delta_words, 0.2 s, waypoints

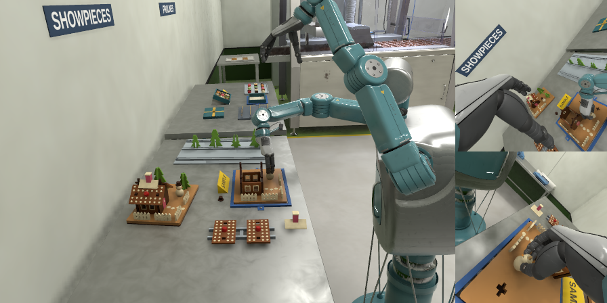R 136 653 1331, 4 100 0, 0 0 -100, 16, tips 16 30 124, 24 61 125, 6 61 125. L 170 187 1208, -6 100 2, 95 6 -31, 96, tips 15 12 123, 21 -106 124, 4 -106 125. Base. Camera 711, -2 39 92, 100 6 0

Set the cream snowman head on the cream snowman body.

R down 1 close 14t500502500i500498500m500499500
